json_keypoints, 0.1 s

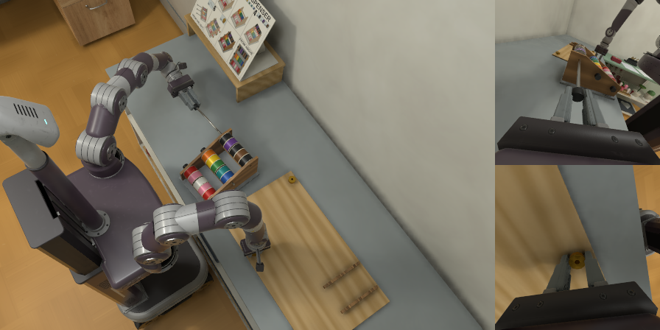R 352 -314 22, 0 0 -100, -97 25 0, 29. L 465 289 119, 6 -97 -22, -98 -11 18, 23. Base. Camera 86 -603 1548, 26 35 -90, 83 -55 2
{"right": {"points": [352.3, -313.7, 141.7, 376.0, -320.0, 21.7, 328.5, -307.7, 21.7]}, "left": {"points": [457.0, 405.3, 145.8, 443.7, 286.3, 122.8, 485.6, 290.8, 115.1]}, "base": [0.0, 0.0, 0.000]}

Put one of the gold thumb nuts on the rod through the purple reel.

{"right": {"points": [352.2, -313.8, 141.1, 361.8, -316.6, 21.1, 342.5, -311.6, 21.1]}, "left": {"points": [460.4, 391.1, 144.7, 457.2, 273.1, 120.6, 476.8, 275.0, 117.0]}, "base": [0.1, 0.0, 0.000]}
